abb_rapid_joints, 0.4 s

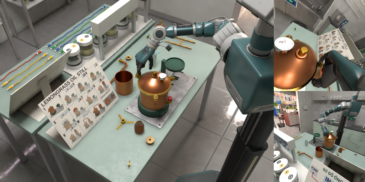R joints -46 52 40 102 88 -56 -47, 320 -479 225, 0 0 -100, 91 42 0, 39, tips 15 7 124, 16 79 126, 6 44 74, -10 40 66, -21 39 60. Torso joints 895. Base. Camera 575 616 1250, -13 -67 -73, -98 20 -1
MoveAbsJ [-45.6,51.7,40.0,101.7,88.3,-56.5,-47.2], vmax, fine, tool0;
g_MoveTo 39.5;
Set_thumb [14.7,7.1,124.2];
Set_index [16.0,79.5,125.5];
Set_middle [6.4,43.7,74.1];
Set_ring [-9.8,40.2,65.8];
Set_little [-21.2,38.7,59.6];
Set_torso [894.9];
Set_base [0.0,0.0,0.0];

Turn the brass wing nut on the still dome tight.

MoveAbsJ [-42.0,54.5,37.5,97.1,89.9,-56.7,-48.7], vmax, fine, tool0;
g_MoveTo 43.8;
Set_thumb [14.7,7.0,124.2];
Set_index [16.0,88.1,125.6];
Set_middle [6.1,43.1,74.2];
Set_ring [-9.9,40.2,65.9];
Set_little [-21.0,38.8,59.7];
Set_base [0.0,0.1,0.0];
